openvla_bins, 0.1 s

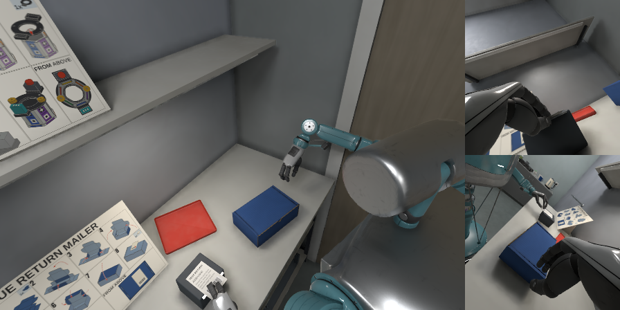R 247 91 1070, 4 80 60, -79 39 -48, 26, tips 15 26 124, 21 67 126, 4 67 125. L -45 414 779, -31 -5 95, 51 83 21, 0, tips 15 -42 123, 20 -52 125, 4 -58 125. Base. Camera 881, -6 -79 -61

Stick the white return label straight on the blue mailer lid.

128 128 128 128 128 128 68 128 128 128 128 128 128 128 128 128 128 125 126 128 128 128 0 128 128 128 128 128 128 128 128 128 128 128 128
